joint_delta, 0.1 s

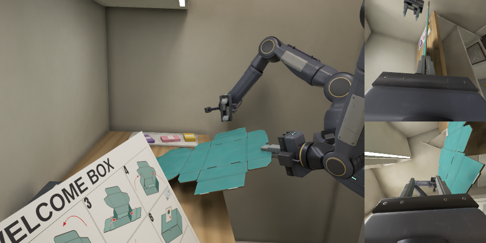R joints 49 51 2 83 57 99 132, 457 -322 992, 28 95 9, -12 13 -98, 56. L joints 1 52 -3 133 119 63 -89, 401 -10 945, 44 -87 -24, -33 10 -94, 3. Torso joints 552. Base. Camera 708 711 1222, -8 -96 -26, -100 7 4

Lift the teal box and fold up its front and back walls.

R498533489490497494522500 L508380487534369437642497 B500500500
